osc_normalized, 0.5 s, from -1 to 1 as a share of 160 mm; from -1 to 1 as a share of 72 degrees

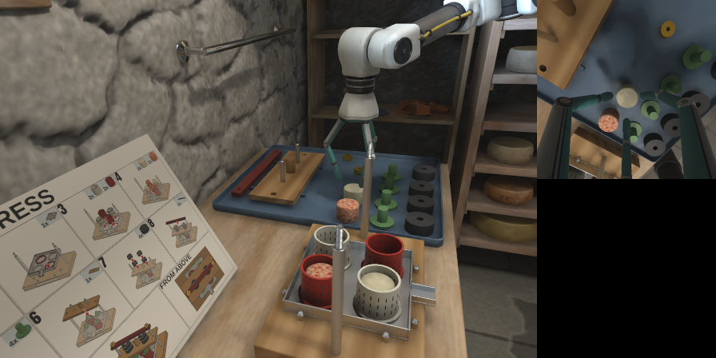R 498 -337 76, 0 0 -100, -100 -2 0, 59, tips 0 -35 200, 31 18 199, -31 18 199. Base. Camera 432 450 453, 31 -85 -43, -95 -31 -6

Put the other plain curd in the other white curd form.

[0.006, -0.007, -0.044, 0.000, 0.000, 0.000, 0.33, 0.000, 0.000, 0.000, 0.000, 0.000, 0.000, 0.000, 0.000, 0.000, 0.000, 0.000, 0.000]
